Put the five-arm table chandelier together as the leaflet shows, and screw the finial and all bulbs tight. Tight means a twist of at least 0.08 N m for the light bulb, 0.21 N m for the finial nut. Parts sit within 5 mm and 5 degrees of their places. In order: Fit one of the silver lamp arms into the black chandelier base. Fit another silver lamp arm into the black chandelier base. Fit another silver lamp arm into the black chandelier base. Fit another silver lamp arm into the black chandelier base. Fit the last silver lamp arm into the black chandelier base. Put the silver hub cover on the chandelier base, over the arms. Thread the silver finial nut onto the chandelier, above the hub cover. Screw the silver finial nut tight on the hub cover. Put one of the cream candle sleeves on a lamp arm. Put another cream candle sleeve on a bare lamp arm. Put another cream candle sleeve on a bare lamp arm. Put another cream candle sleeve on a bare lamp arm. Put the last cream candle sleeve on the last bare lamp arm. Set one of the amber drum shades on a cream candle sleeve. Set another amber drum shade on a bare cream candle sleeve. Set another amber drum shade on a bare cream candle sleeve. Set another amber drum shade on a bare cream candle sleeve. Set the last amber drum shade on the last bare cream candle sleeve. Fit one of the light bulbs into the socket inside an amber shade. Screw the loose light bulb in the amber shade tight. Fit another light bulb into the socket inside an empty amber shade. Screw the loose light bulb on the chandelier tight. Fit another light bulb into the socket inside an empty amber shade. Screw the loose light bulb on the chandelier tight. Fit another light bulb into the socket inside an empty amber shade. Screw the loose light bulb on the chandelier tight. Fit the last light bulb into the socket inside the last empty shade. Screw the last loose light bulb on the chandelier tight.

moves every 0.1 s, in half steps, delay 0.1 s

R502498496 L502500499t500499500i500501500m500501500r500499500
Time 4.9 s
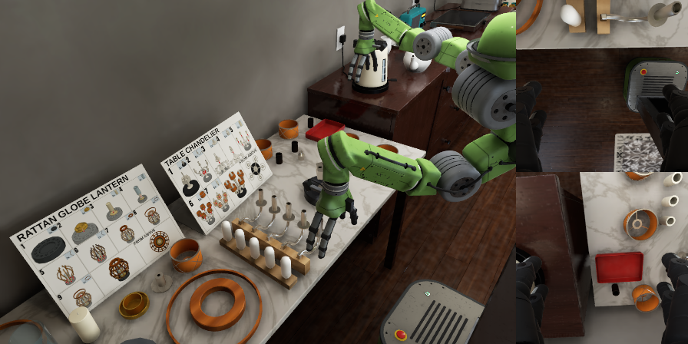C537 R598655625500600500430500428126t518426647i518574647m482574647r482426647e637608561 L529677415500600500570500572126t518574647i518426647m482426647r482574647e601642422

R510492494t500506500i500494500m500494500r500506500 L489498497t500494500i500506500m500506500r500494500
R523484491t500512500i500489500m500489500r500511500 L469498495t500488500i500512500m500512500r500488500
R546488487t500511500i500489500m500489500r500511500 L451496492t500489500i500511500m500511500r500489500
R569504480t500509499i500490499m500490499r500510499 L437494491t500491500i500511500m500511500r500489500
R593520473t500506500i500489500m500489500r500511500 L442486497501504502500t500494500i500511500m500511500r500489500
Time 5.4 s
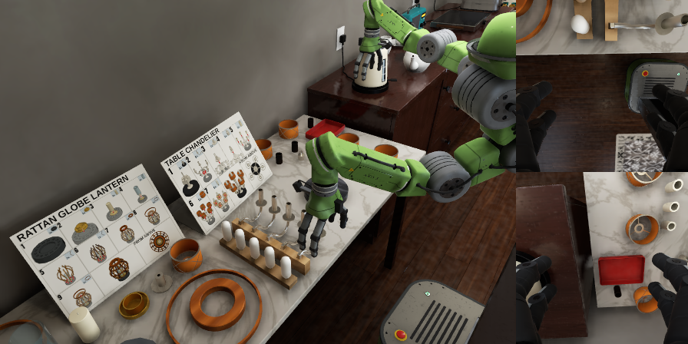C537 R604653623500600500430500428107t518438647i518562647m482562647r482438647e640610559 L522677414501600500570500572107t518561647i518439647m482439647r482561647e595642421

R612528469t500505500i500489500m500489500r500511500 L464482505501512502500t500495500i500511500m500511500r500489500
R622530467t500505500i500488500m500488500r500512500 L485486523499528503500t500495500i500511500m500511500r500489500
R627532467t500507500i500489500m500489500r500511500 L496498540499546503500t500493500i500511500m500511500r500489500
R625532468t500508500i500489500m500489500r500511500 L497510558501562502500t500492500i500511500m500511500r500489500
R622534467t500508500i500488500m500488500r500512500 L494516569500576500500t500492500i500511500m500511500r500489500
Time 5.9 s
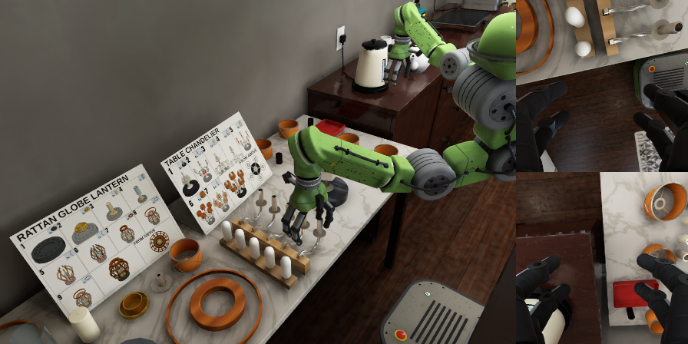C537 R634661615499600501430500428080t518448647i518545647m482545647r482455647e658622547 L514675420500600500586500551080t518551647i518455647m482455647r482545647e586639422

R622534467t500509500i500488500m500488500r500512500 L493518571500582500500t500491500i500512500m500512500r500488500
R622532467t500509500i500488500m500488500r500512500 L493518571501584502500t500491500i500512500m500512500r500488500e497498518
R616530468t500509500i500488500m500488500r500512500 L495516573501584502500t500492500i500506500m500506500r500494500
R604528471t500511500i500487500m500487500r500513500 L497516574503582501500t500489500i500506500m500506500r500494500
R586524477t500512500i500494500m500494500r500506500 L501518572503582501500t500488500
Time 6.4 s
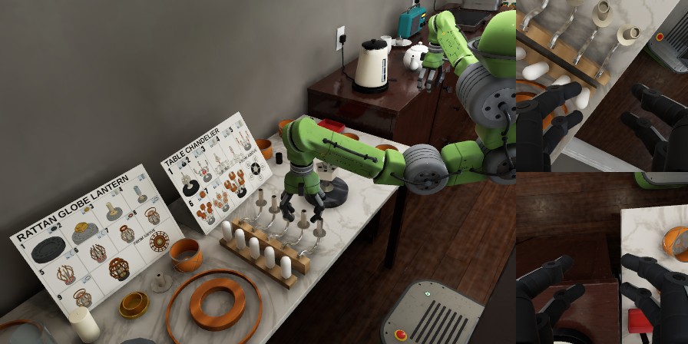C537 R665669607499600501430500428048t518463647i518527647m482527647r482473647e673630535 L512680440500600499597500477052t518538647i518470647m482470647r482530647e585639427

R561516482t500512500i500494500m500494500r500506500 L504518570501582502500t500496499i500508498m500508498r500492498
R538510489t500512500 L512518567500582500500t500485496i500524492m500524492r500476492
Rt500509497i500484495m500484495r500516495 L520518565502582499500t500497499i500503499m500503499r500497499
Rt500502500i500499500m500499500r500501500 L528516563503582501500t500489497i500509497m500509497r500491497
Rt500504499i500496498m500496498r500504498 L534516561501582502500t500504502i500488504m500488504r500513504
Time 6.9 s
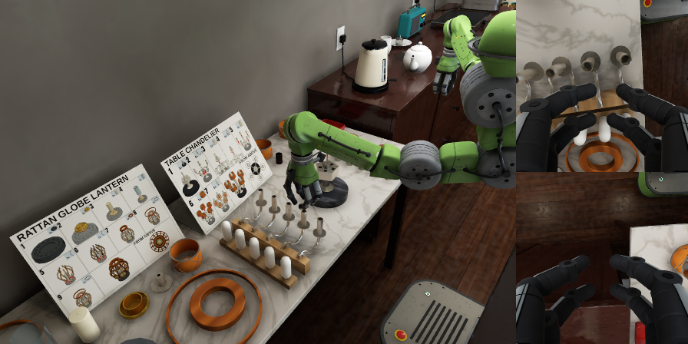C537 R677673604500600500430500428016t518481645i518513645m482513645r482487645e678633530 L515685459500600500554500416022t518523645i518484644m482484644r482516644e585640432

Rt500500501i500506502m500506502r500494502 L540516560500582500500i500490503m500490503r500510503
Re500490496 L545516560502582499500e516516511
R501498497t500499501 L545518560502584499500e516518511
Re500498500 L542518559502584499500e514506512
Ri500501500m500501500r500499500 L540516555502578499500e513498511
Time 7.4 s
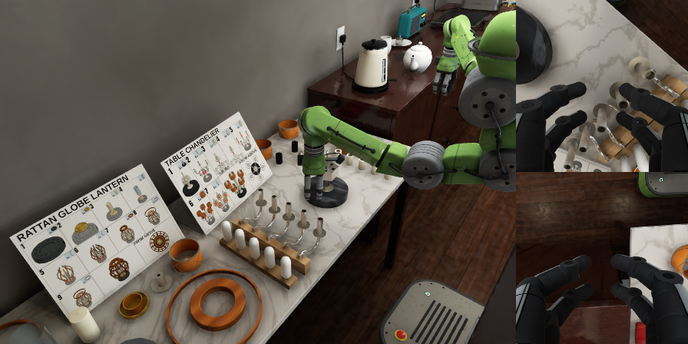C537 R677672604500600500430500428021t518481647i518518647m482518647r482482647e678631530 L526690476500600500479499402035t518526647i518475647m482475647r482525647e590642435

L536514549500568500500
L530512538501556502500
L523508526503542501500
L514504515502524499500
hold
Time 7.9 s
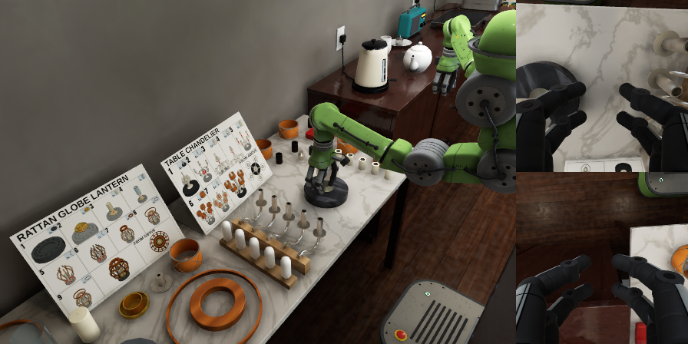C537 R677673604500600500430500428022t518481647i518519647m482519647r482481647e678631530 L534694487500600500432500427036t518526647i518474647m482474647r482526647e592642437

hold
hold
hold
hold
R501496495 L502498496
hold
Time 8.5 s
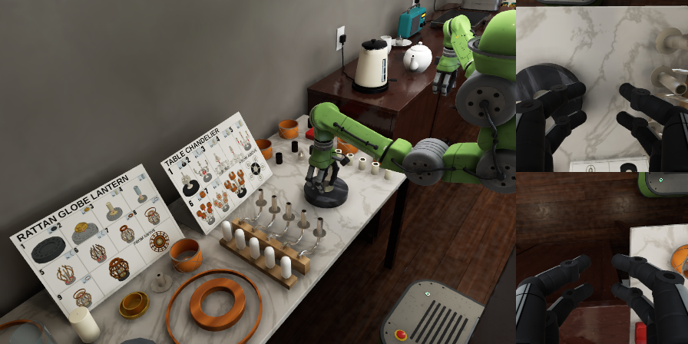C537 R677672604500600500430500428022t518481647i518519647m482519647r482481647e678631530 L534694487500600500431500427036t518526647i518474647m482474647r482526647e592642438

L500498496500502500500
hold
hold
hold
R501488497e500502500 L502490499e500488500
R501472497e500472500 L502474499e500470500
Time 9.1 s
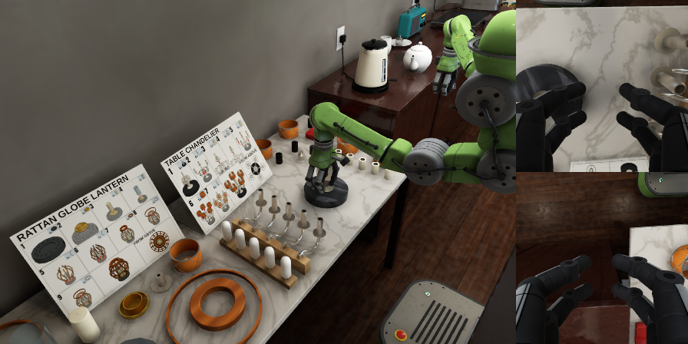C537 R677672604500600500430500428022t518481647i518519647m482519647r482481647e678631530 L534693487500600500431500428036t518526647i518474647m482474647r482526647e592642438

R502456499e499448498 L501456497e500456500
R501446497e500444500 L500446496e498448501
R500442496e498446501 L501444497e498448501
R501442497e498446501 L501444497e498450501
R501448497e499452503 L501448497e498452501
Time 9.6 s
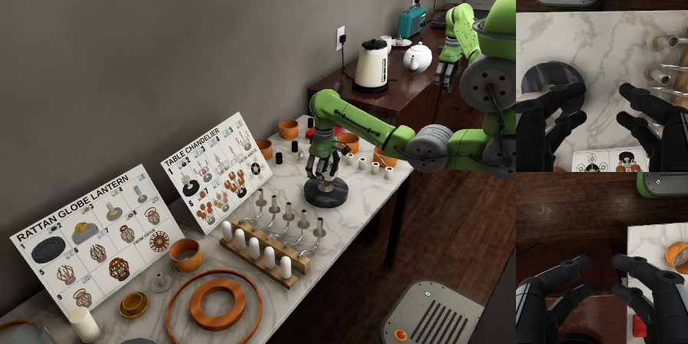C537 R677661604500600500430500428022t518481647i518519647m482519647r482481647e678620530 L534682487500600500431500428036t518526647i518474647m482474647r482526647e592631438

R499460498e500460500 L499460498e498458501
R499476498e500474500 L499478498e500470500
R501490497
L501498497
hold
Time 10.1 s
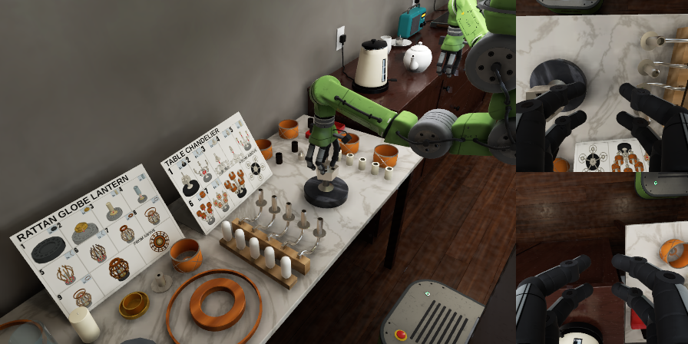C537 R677652604500600500430500428022t518481647i518519647m482519647r482481647e678611530 L534674487500600500431500428036t518526647i518474647m482474647r482526647e592621438

hold
hold
B502502500
B507508501
B515518503
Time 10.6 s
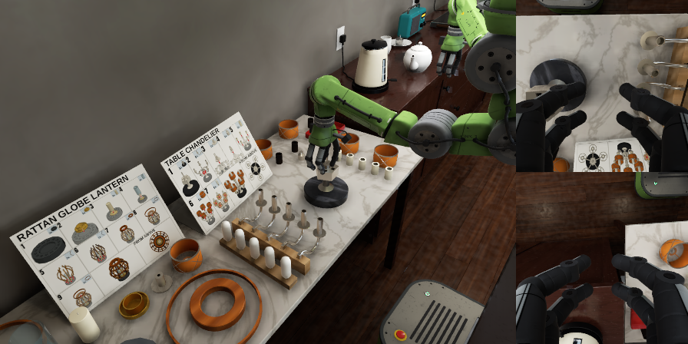C537 R676652604500600500430500428022t518481647i518519647m482519647r482481647e678611530 L534673487500600500431500428036t518526647i518474647m482474647r482526647e592622438

L494502497 B524528504
B531537505
B536543506
B540547507
B541548507
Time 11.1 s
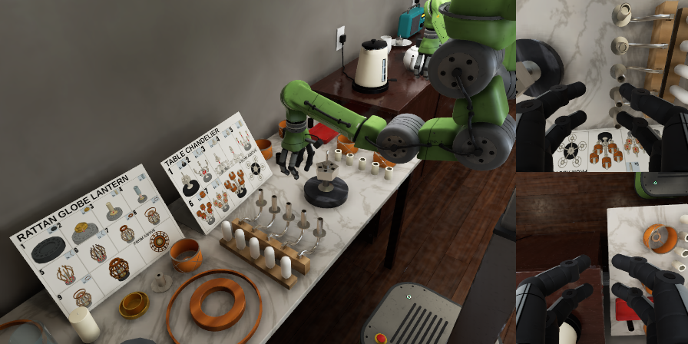C537 R649652601500600500432500427022t518481647i518519647m482519647r482481647e656611527 L509674482500600500432500427036t518526647i518474647m482474647r482526647e571622434

B540548506
B537544506
B533538506
B526531505
B519523503
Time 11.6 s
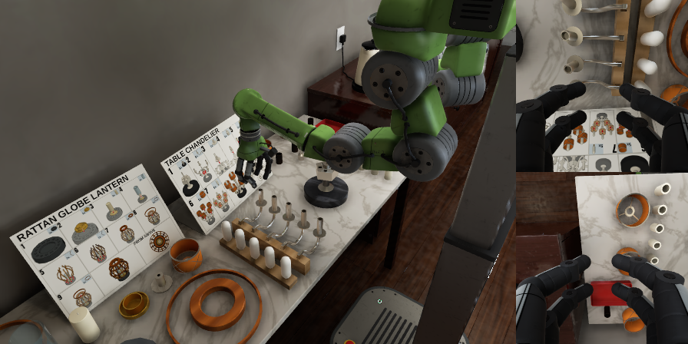C537 R615652598500600500433500425022t518481647i518519647m482519647r482481647e622611525 L477674476500600500434500425036t518526647i518474647m482474647r482526647e541621429

B510512501
hold
hold
hold
hold
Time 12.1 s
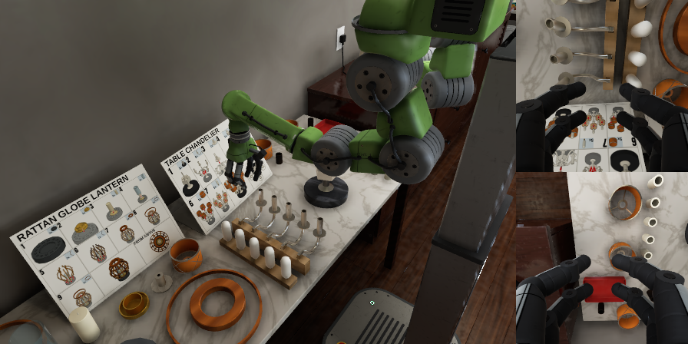C537 R610652597500600500434500425022t518481647i518519647m482519647r482481647e614611523 L473673474500600500434500425036t518526647i518474647m482474647r482526647e533621427

hold
hold
hold
hold
hold
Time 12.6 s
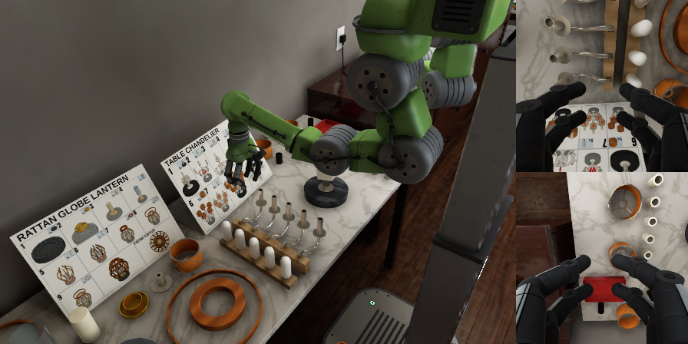C537 R609652598500600500434500425022t518481647i518519647m482519647r482481647e614611524 L472674475500600500434500425036t518526647i518474647m482474647r482526647e532622428

E498500
E484500
E462500
E446500
E450500
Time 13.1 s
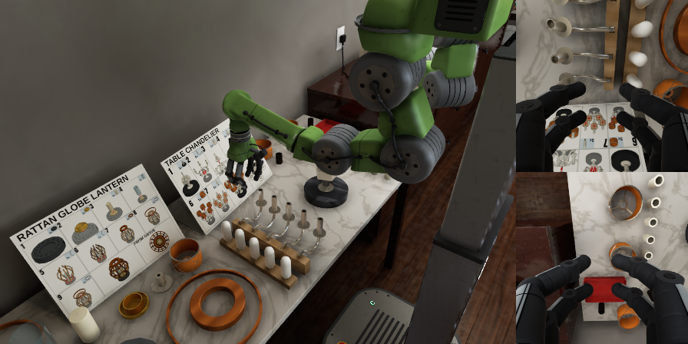C537 R609652598500600500434500425022t518481647i518519647m482519647r482481647e614611524 L472673475500600500434500425036t518526647i518474647m482474647r482526647e532621428

hold
hold
hold
hold
hold
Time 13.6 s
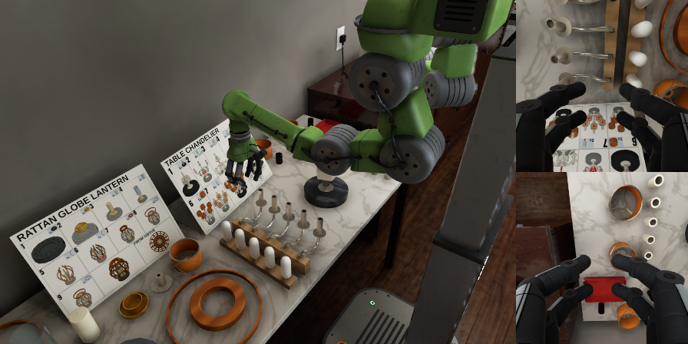C537 R609652598500600500434500425022t518481647i518519647m482519647r482481647e614611524 L472673475500600500434500425036t518526647i518474647m482474647r482526647e533621427

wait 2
L502496509
R500498497e500498500 L506494522e491510514
Re499500501 L510512539e494508511
L514534555
L516552569
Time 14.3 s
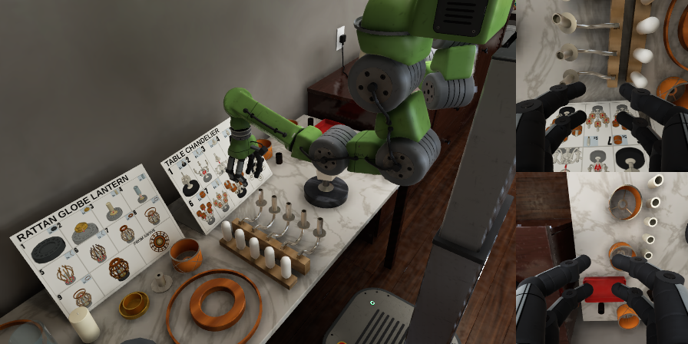C537 R609652597500600500434500425022t518481647i518519647m482519647r482481647e614611524 L473674480500600500434500425036t518526647i518474647m482474647r482526647e531623430

L518566578
L516570569
L512566550
L508556527
L505542512
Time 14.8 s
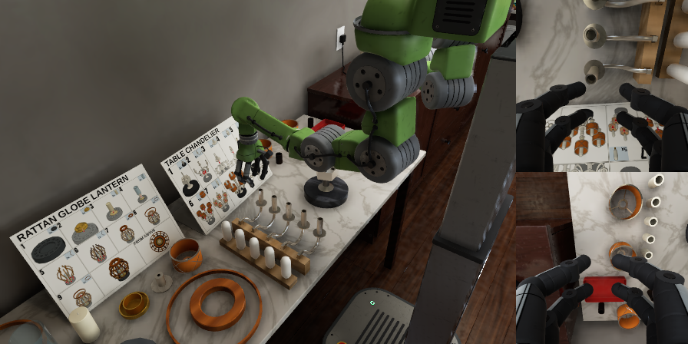C537 R609652598500600500434500425022t518481647i518519647m482519647r482481647e614611524 L477691498500600499434499425036t518526647i518474647m482474647r482526647e528628440

L503522500
L501506499503498500500
L500500497
hold
L500504497
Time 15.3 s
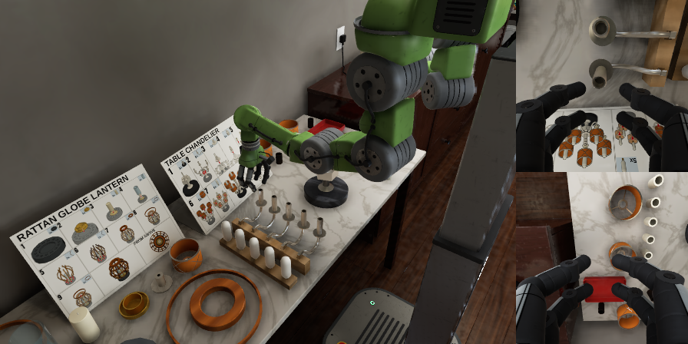C537 R609652598500600500434500425022t518481647i518519647m482519647r482481647e614611524 L478696500500600500435500424036t518526647i518474647m482474647r482526647e527630441

L501518499500502500500
L503536500
L503548500
L501554499
L501550499
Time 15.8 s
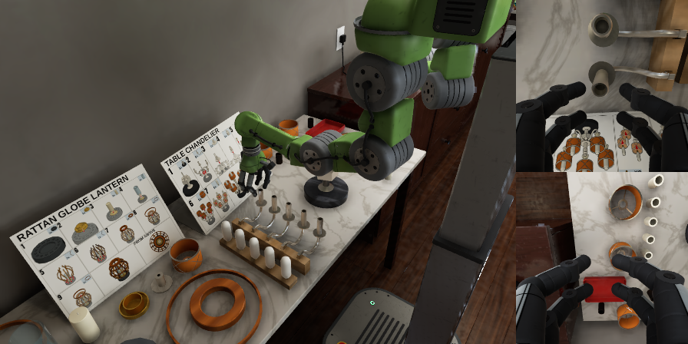C537 R609652598500600500434500425022t518481647i518519647m482519647r482481647e614611524 L478704500500600499434500425036t518526647i518474647m482474647r482526647e527632441

L500538497
L502520496
hold
hold
Lt500497500i500503500m500503500r500497500
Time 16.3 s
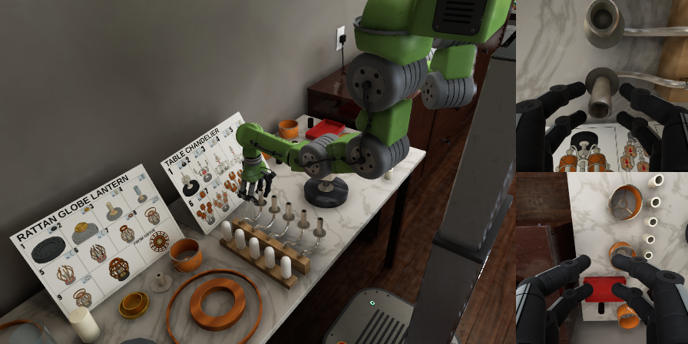C537 R609652598500600500434500425022t518481647i518519647m482519647r482481647e614611524 L478712500500600500434500425036t518526647i518474647m482474647r482526647e527635442

Lt500495500i500505500m500505500r500495500
Lt500495500i500505500m500505500r500495500
Lt500495500i500505500m500505500r500495500
Lt500495500i500505500m500505500r500495500
Lt500495500i500505500m500505500r500495500
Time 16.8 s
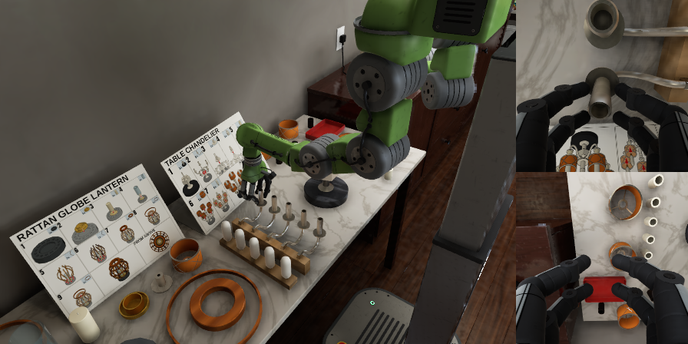C537 R609652598500600500434500425022t518481647i518519647m482519647r482481647e614611524 L478712500500600500434500425025t518520647i518480647m482480647r482520647e527635442

Lt500495500i500505500m500505500r500495500
Lt500495500i500502500m500505500r500495500
Lt500499500i500500499m500505500r500495500
Lt500500499i500500499m500505500r500495500
Lm500505500r500495500
